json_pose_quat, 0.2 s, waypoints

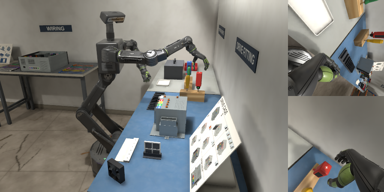R 706 -173 264, 0 0 -100, 99 -15 0, 65, tips 15 7 125, 21 87 125, 4 87 126, -13 88 122, -28 90 109. L 307 97 111, -1 -100 4, -53 4 84, 0, tips 15 -44 124, 21 -54 126, 4 -51 125, -13 -51 121, -28 -53 109. Base. Camera 372 -1775 676, -5 93 -37, 100 4 -3
{"right": {"position": [0.706, -0.173, 0.264], "rotation": [0.000, -0.758, -0.652, -0.001], "gripper": 0.065, "thumb": [0.015, 0.007, 0.125], "index": [0.021, 0.087, 0.125], "middle": [0.004, 0.087, 0.126], "ring": [-0.013, 0.088, 0.122], "little": [-0.028, 0.090, 0.109]}, "left": {"position": [0.307, 0.097, 0.111], "rotation": [0.696, 0.663, -0.197, 0.196], "gripper": 0.000, "thumb": [0.015, -0.044, 0.124], "index": [0.021, -0.054, 0.126], "middle": [0.004, -0.051, 0.125], "ring": [-0.013, -0.051, 0.121], "little": [-0.028, -0.053, 0.109]}, "base": [0.000, 0.000, 0.000]}

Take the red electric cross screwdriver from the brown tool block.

{"right": {"position": [0.707, -0.166, 0.256], "rotation": [0.000, -0.768, -0.641, -0.001], "gripper": 0.066, "thumb": [0.015, 0.006, 0.125], "middle": [0.004, 0.087, 0.125]}, "left": {"rotation": [0.695, 0.663, -0.197, 0.195], "thumb": [0.015, -0.048, 0.123], "index": [0.021, -0.051, 0.125], "middle": [0.004, -0.050, 0.125]}}
